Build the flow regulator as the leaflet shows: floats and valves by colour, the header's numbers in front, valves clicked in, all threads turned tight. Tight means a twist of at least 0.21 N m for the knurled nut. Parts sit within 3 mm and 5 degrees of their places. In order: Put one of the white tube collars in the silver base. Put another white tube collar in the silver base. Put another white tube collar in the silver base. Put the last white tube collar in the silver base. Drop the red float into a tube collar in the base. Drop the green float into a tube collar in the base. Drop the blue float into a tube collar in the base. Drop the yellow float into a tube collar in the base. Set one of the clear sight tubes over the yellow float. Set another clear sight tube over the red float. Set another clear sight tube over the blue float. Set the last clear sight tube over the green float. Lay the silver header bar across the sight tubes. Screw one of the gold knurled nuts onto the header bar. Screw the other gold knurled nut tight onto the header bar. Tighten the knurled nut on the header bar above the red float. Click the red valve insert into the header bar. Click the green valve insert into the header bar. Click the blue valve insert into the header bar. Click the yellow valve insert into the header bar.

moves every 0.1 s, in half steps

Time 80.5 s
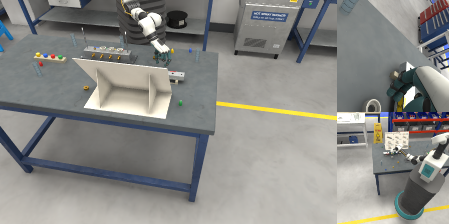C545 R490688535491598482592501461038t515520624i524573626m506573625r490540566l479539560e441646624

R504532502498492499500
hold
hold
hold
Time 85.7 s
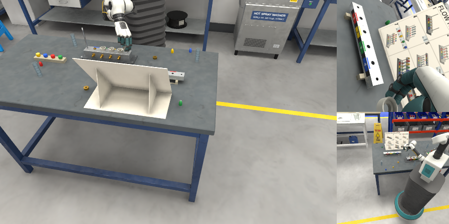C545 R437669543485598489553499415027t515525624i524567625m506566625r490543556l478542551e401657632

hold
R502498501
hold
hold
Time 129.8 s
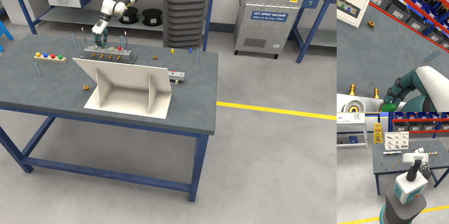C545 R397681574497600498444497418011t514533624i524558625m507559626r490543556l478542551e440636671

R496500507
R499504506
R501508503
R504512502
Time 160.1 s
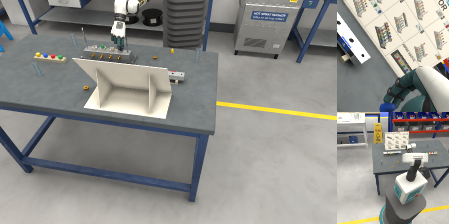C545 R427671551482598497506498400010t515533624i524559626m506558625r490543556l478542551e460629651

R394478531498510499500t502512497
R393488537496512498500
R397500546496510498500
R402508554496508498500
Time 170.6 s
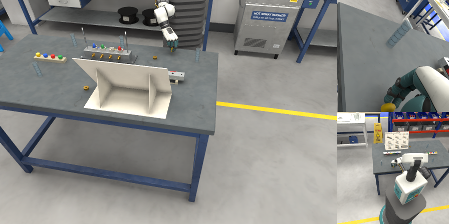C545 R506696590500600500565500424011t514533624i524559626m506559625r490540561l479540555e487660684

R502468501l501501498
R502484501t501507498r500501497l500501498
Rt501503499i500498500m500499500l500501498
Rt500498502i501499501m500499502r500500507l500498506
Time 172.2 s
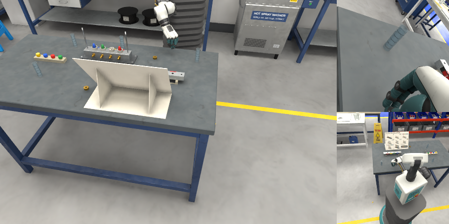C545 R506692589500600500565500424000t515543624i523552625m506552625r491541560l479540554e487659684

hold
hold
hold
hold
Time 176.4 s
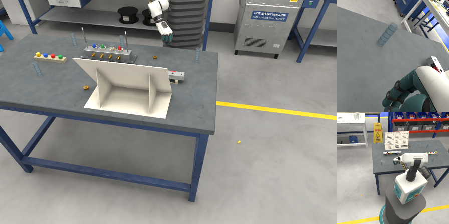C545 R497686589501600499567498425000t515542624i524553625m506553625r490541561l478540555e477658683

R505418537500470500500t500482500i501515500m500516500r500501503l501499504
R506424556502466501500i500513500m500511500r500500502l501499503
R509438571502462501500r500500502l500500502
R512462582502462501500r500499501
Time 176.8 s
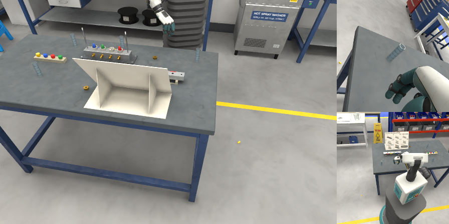C545 R498672599501600499581499442029t515525624i524569626m506569625r490541565l479539559e471657682

R514478587502460501500m500501500r500499501
R515490590502460501500r500499501
R517492594503460499500
R519490595503464499500
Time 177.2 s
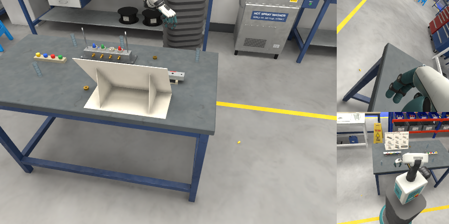C545 R501669616500600499594500465030t515524624i524570626m506569625r490540566l479539560e465659690

R520484593502468501500
R518484576502474501500
R512486552503482499500
R509492525503492499500
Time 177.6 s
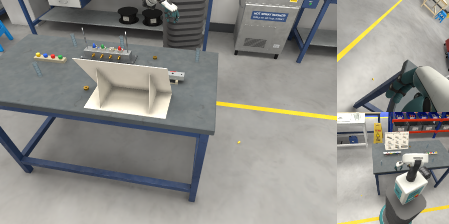C545 R504666631500600499598500482031t515524624i524570626m506569625r490540566l479539560e463660697

hold
hold
hold
R502498501
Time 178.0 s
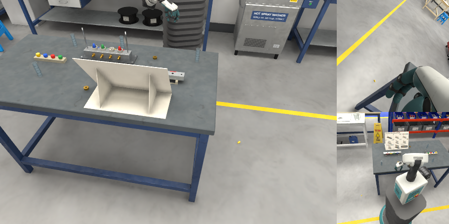C545 R504666632500600500599500483031t515524624i524570626m506569625r490540566l479539560e463660697

hold
B501502500
B504506499
B507511498
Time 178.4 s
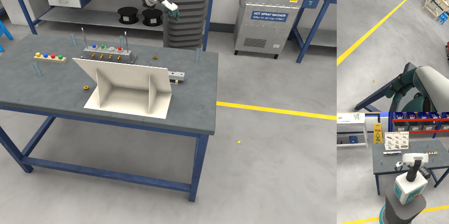C545 R504666632500600500599500483031t515524624i524570626m506569625r490540566l479539560e464660697

B510515498
B513519497
B516524496
B519528496
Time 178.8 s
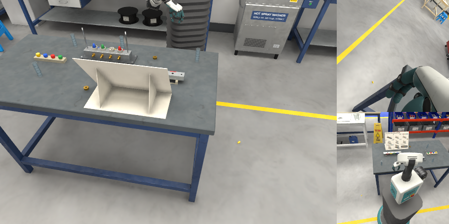C545 R513666628500600500598500482031t515524624i524570626m506569625r490540566l479539560e473660693

B521532495
B523535494
B526539494
B529543494
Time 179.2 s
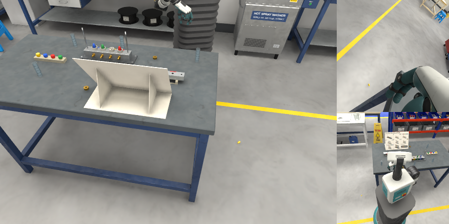C545 R527666621500600500598500481031t515524624i524570626m506569625r490540566l479539560e489660687

B530546493
B532548492
B534551492
B536554492
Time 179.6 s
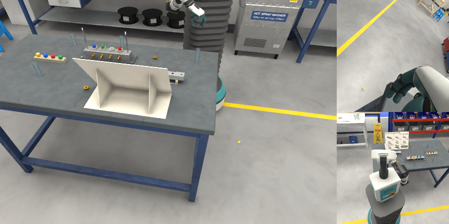C545 R548666611500600500598500478031t515524624i524570626m506569625r490540566l479539560e510660678

B538556492
B539557491
B540560490
B540561491
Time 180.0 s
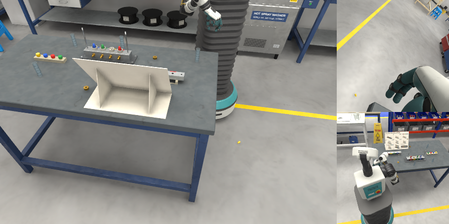C545 R572666599500600500597500476031t515524624i524570626m506569625r490540566l479539560e536660667

B541562491
B542562490
B542562490
B542563490
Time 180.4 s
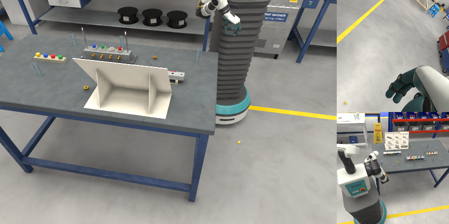C545 R598666585500600500596500473031t515524624i524570626m506569625r490540566l479539560e564660654

B542562490
B541561491
B540560491
B540559491
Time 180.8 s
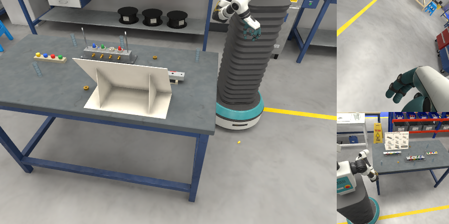C545 R621666572500600500596500471031t515524624i524570626m506569625r490540566l479539560e591660640

B539558491
B538557491
B536555491
B534552492
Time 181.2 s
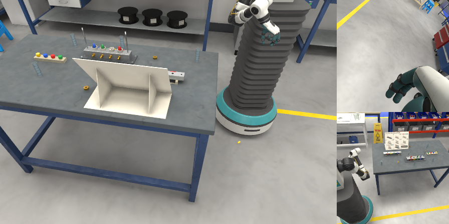C545 R647666555500600500595500468031t515524624i524570626m506569625r490540566l479539560e616660627

B533549493
B531546493
B529543493
B526539494
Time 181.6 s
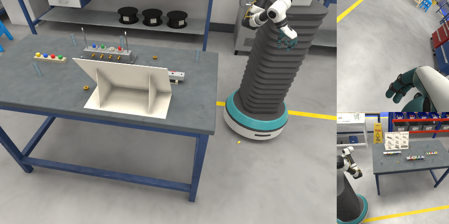C545 R665666543500600500594500466031t515524624i524570626m506569625r490540566l479539560e635660615

B524536495
B522533495
B519528495
B516524496
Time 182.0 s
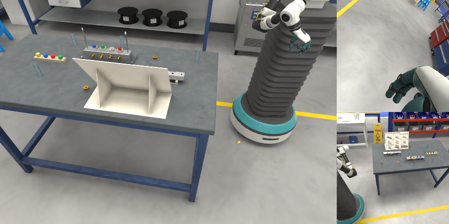C545 R678666534500600500593500464031t515524624i524570626m506569625r490540566l479539560e649660607

B514521497
B511516498
B507511498
B504507499
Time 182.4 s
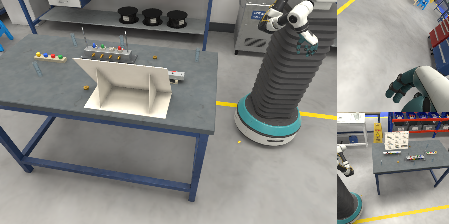C545 R684666530500600500593500464031t515524624i524570626m506569625r490540566l479539560e656660602

hold
hold
hold
hold
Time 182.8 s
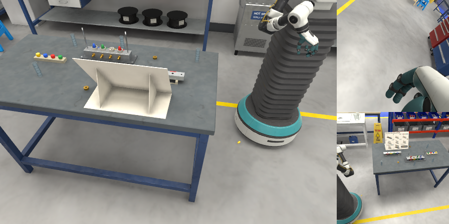C545 R685666530500600500593500463031t515524624i524570626m506569625r490540566l479539560e657660602

hold
hold
R503502499
R502508501e492506502
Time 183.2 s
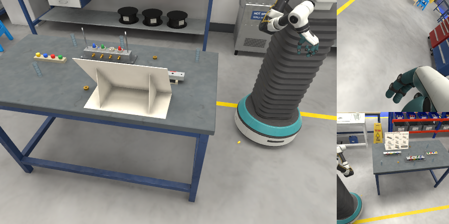C545 R685666530500600500593500463031t515524624i524570626m506569625r490540566l479539560e658660602

R502516501e492516502
R502522501e491526500
R503528499e491530500
R503534499e491536500
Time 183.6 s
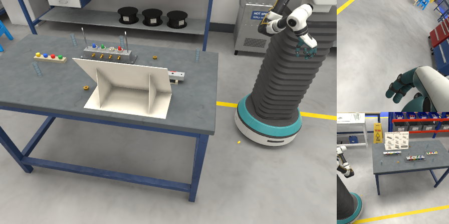C545 R685671530500600500593500463031t515524624i524570626m506569625r490540566l479539560e658664602

R503542499e493542501
R503548499e494546503
R503552499e495548504
R502550501e494546503
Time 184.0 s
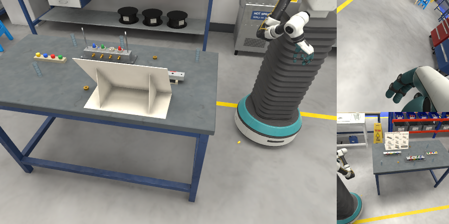C545 R685681529500600500593500463031t515524624i524570626m506569625r490540566l479539560e658673603

R504548502e492546502
R502542501e488544500
R503542499e489544499
R503542499e488544498
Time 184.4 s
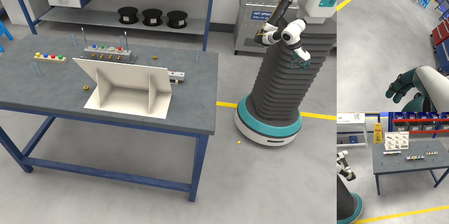C545 R685690530500600500593500464031t515524624i524570626m506569625r490540566l479539560e657683603

R503544499e488546498
R502544501502500501500e487546500
R502546501e488544500
R502544501e487542502
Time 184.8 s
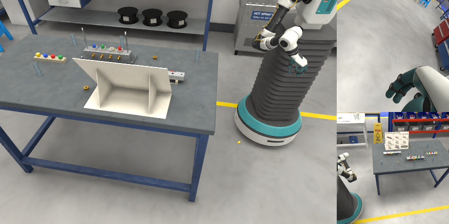C545 R685700530500600501593501463031t515524624i524570626m506569625r490540566l479539560e656692602

R503542499e486542501
R503542499e486542501
R504544500e483542502
R504546502e483544502
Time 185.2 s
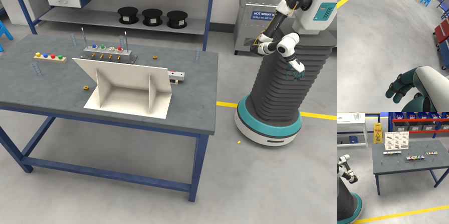C545 R685709530500600501593501464031t515524624i524570626m506569625r490540566l479539560e654701602

R502546501e481544501
R503544499e479542500
R503546499e481542501
R502544501e478540502
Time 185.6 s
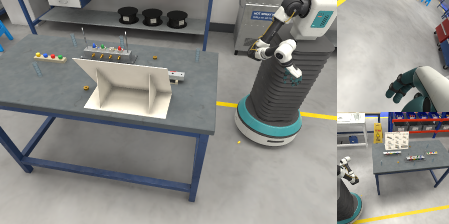C545 R685719530500600501593501464031t515524624i524570626m506569625r490540566l479539560e652710602

R504544502e478540502
R504550502503500499500e481542501
R504554502e483544502
R503560504504500500500e489546503
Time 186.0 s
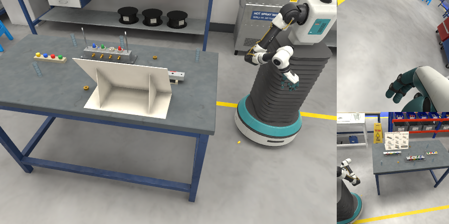C545 R685729530500600502593501464031t515524624i524570626m506569625r490540566l479539560e649719602

R502562505506500501500e491548504
R503568506507500499500e495550504
R503572506507500499500e495550504
R503574506509500500500e497552505
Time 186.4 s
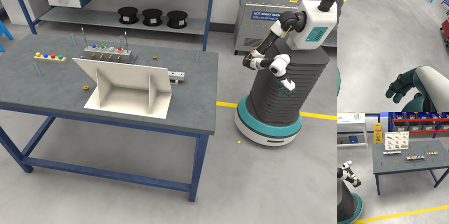C545 R685742531500600507593502464031t515524624i524570626m506569625r490540566l479539560e649729603

R501572507509500500500e496552503
R502570508509500500500e495550504
R502574508509500500500e497550505
R501572510509500500500e495552504
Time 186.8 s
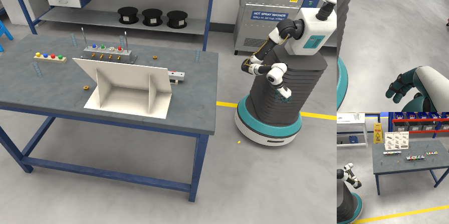C545 R685757532500599513593504464031t515524624i524570626m506569625r490540566l479539560e649740604

R501572510509500500500e495552504
R503574511509500500500e497552505
R503576511509500500500e497554505
R502580513510500499500e497554505
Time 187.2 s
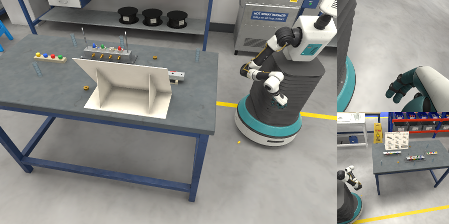C545 R685772534500598519593507464031t515524624i524570626m506569625r490540566l479539560e649751605

R502574513509500500500e495552504
R502570513509500500500e490550501
R500560512509500500500e479546497
R501550510507500499500e479538497
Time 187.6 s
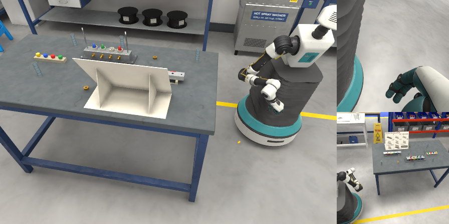C545 R685785537501597525593508465031t515524624i524570626m506569625r490540566l479539560e647761605

R501536507504500500500e487526500
R503524506504500500500e497518501
R502512505
hold
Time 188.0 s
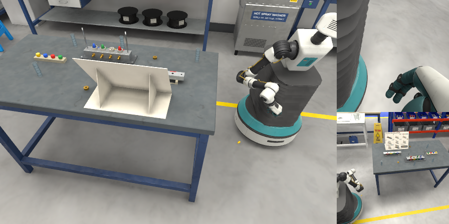C545 R685792538501596528593510465031t515524624i524570626m506569625r490540566l479539560e646765605

hold
R501504503
R501516503e493510501
R501530503e482522499
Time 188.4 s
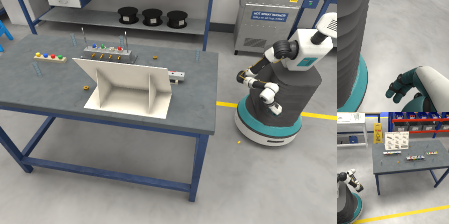C545 R685793538500596529593510465031t515524624i524570626m506569625r490540566l479539560e646766605

R501538503503500499500e475528496
R502528501e480522496
R502512501e490510497
Re496502498
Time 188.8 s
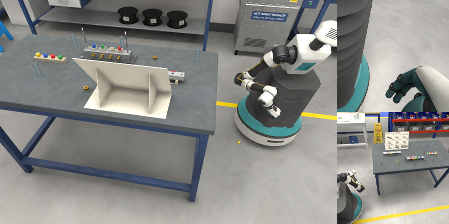C545 R685800538501595530593510465031t515524624i524570626m506569625r490540566l479539560e643770605

hold
hold
hold
R493522508499504502500t500498500i500502500m500502500
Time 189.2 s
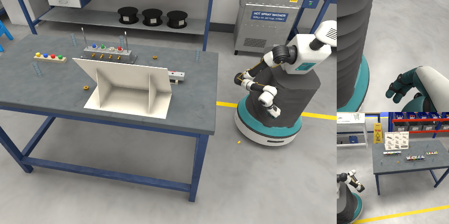C545 R685799538501595530593510465031t515524624i524570626m506569625r490540566l479539560e643770605

R486548517497508505500
R476578528496512507500
R469596531493516508500
R463610534492518510500
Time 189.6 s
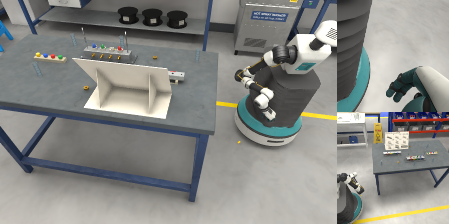C545 R681813543500596528590512458034t515522624i524572626m506571625r490540566l479539560e645767615

R463612534492518511500
R464614537493518512500
R465612535493518512500
R465612535493518512500
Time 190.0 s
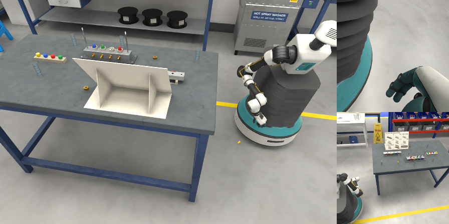C545 R674836549496597524583517446034t515522624i524572626m506571625r490540566l479539560e652765625

R464612537493518512500
R465612535493520512500
R465612535495520513500
R466610534496518511500
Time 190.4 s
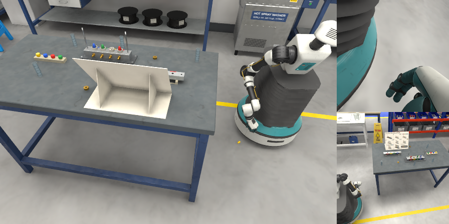C545 R666859556491597521573521435034t515522624i524572626m506571625r490540566l479539560e659767628

R463610534496518511500
R464610533495520513500
R467604532495518513500
R474586527497516510500
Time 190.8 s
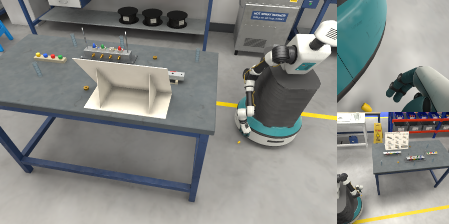C545 R659881562487597521563525426034t515522624i524572626m506571625r490540566l479539560e664772623

R481562519498512508500
R490532510
hold
hold
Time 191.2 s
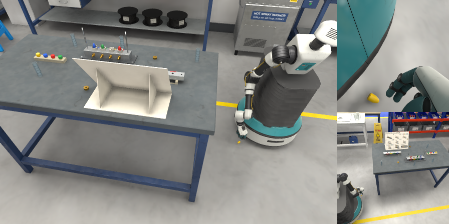C545 R656890565485597521558526423034t515522624i524572626m506571625r490540566l479539560e665774618

hold
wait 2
R498498499
hold
hold
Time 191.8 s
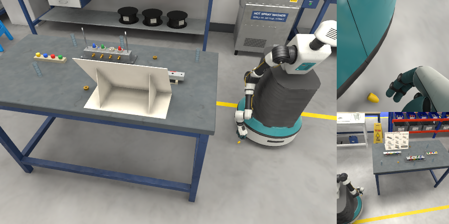C545 R656890565484597521558526423034t515522624i524572626m506571625r490540566l479539560e665774618

R500496500
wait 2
Rt500499500i499502500m500499500
Rt500492502i498510502m499491494
Rt500480502i496522501m499476477
Rt500471499i495528498m499476462
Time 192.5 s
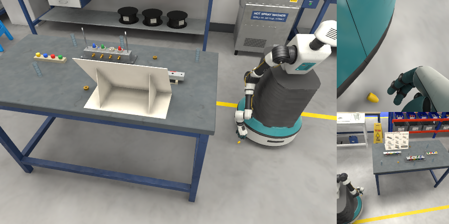C545 R656889565484597521558526423043t515514626i522583628m505560617r490540566l479539560e665774618

Rt500474497i494523496m501485462
Ri495513497m501495476
Rm501497490
Rm501499494
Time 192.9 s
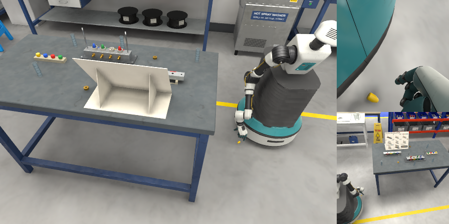C545 R656889565484597521558526423072t515488623i516606624m506544579r490540566l479539560e665774618

hold
Rm500501497
Rt500512502i499489502
hold
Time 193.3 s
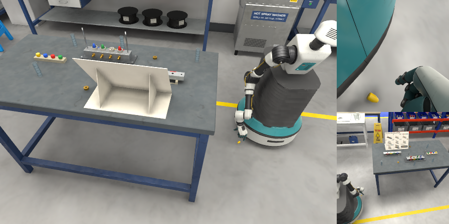C545 R656890565484597521558526423068t515490624i515603624m506544575r490540566l479539560e665774618

Rt500514501i500485501
Rt500510500i500489500
Rt500509500i500490500
Rt500510500i500489500
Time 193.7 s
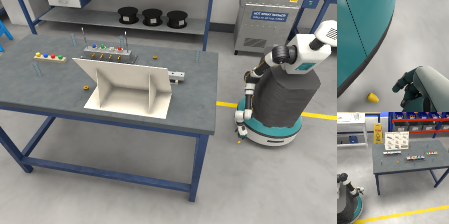C545 R656890565484597521558526423046t515505625i515588626m506544574r490540566l479539560e665774618

Rt500510500i500489500
Rt500509500i500489500
Rt500508500i500493500
Rt500509500i500494500
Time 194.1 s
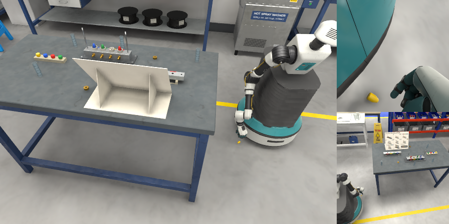C545 R656890565484597521558526423027t515517625i515574626m506544574r490540566l479539560e665774618

Rt500499499
Rt501504499i501491499m500500499r500500499l500500499
Rt500502499i500497499m500499500r500501500l501500500
Rt501508499i501495499m500500499r500500499l500500499
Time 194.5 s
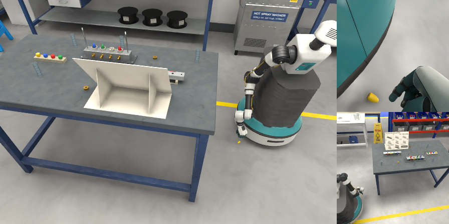C545 R656890565484597521558526423018t515522624i516566625m506544574r490540566l479539559e665774618

Rt500499500i500501500m500500501r500500501l500500501
Rt500502500i500497500m500500499r500500499l500500499
R504506500i499503501m500500501r500500501l501500500
R510522499500498500500t500503500i500498500m500500499r500500499
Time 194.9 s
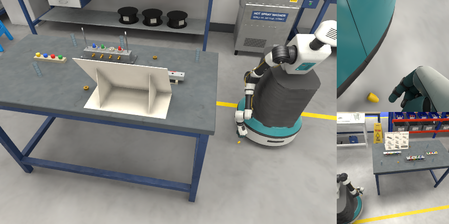C545 R656890565484597521558526423015t515524624i516566625m506543574r490540565l479539559e666774618

R515540497500496500500t500501500i500503500m500500501r500500501l500500501
R519552494500494500500i500502500
R521552495500494500500
R516546495500494500500
